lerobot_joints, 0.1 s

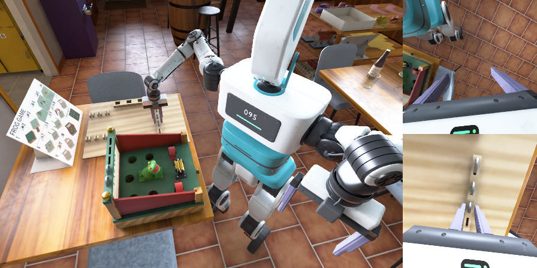R joints 84 125 -117 112 -100 60 112, 136 -572 43, 0 0 -100, -85 53 0, 27. L joints -6 125 36 116 -47 96 -139, 319 304 419, 0 0 -100, 0 100 0, 128. Torso joints 386. Base. Camera 647 256 939, -50 -47 -73, -70 71 2
{"right_j1.pos": 84.3, "right_j2.pos": 124.7, "right_j3.pos": -117.2, "right_j4.pos": 112.3, "right_j5.pos": -99.9, "right_j6.pos": 59.5, "right_j7.pos": 111.6, "right_grip.pos": 21, "left_j1.pos": -6.3, "left_j2.pos": 124.7, "left_j3.pos": 35.6, "left_j4.pos": 116.0, "left_j5.pos": -47.1, "left_j6.pos": 95.7, "left_j7.pos": -138.6, "left_grip.pos": 100, "t1.pos": 386.3, "forward.pos": 0.0, "left.pos": 0.0, "turn_left.pos": 0.0}

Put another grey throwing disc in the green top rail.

{"right_j1.pos": 84.4, "right_j2.pos": 124.0, "right_j3.pos": -118.6, "right_j4.pos": 111.7, "right_j5.pos": -100.3, "right_j6.pos": 58.2, "right_j7.pos": 112.0, "right_grip.pos": 21, "left_j1.pos": -6.2, "left_j2.pos": 124.6, "left_j3.pos": 35.6, "left_j4.pos": 116.0, "left_j5.pos": -47.1, "left_j6.pos": 95.7, "left_j7.pos": -138.6, "left_grip.pos": 100, "t1.pos": 386.4, "forward.pos": 0.0, "left.pos": 0.0, "turn_left.pos": 0.0}
